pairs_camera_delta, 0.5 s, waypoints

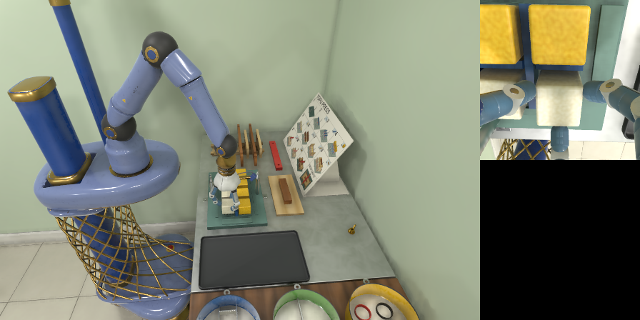R -44 154 1030, 0 79 62, -42 56 -72, 46, tips 0 -32 146, 27 16 146, -26 15 146. Base. Camera 817, -2 -80 -60

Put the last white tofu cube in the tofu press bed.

position x=+0 y=+7 z=+6 rotation rx=+0.0 ry=+0.1 rz=-0.1 grip=-15 thumb thumb_x=+0 thumb_y=+1 thumb_z=+0 index index_x=-3 index_y=-2 index_z=-1 middle middle_x=+2 middle_y=-1 middle_z=-1 | base forward=+0 left=+0 turn_left=+0.0
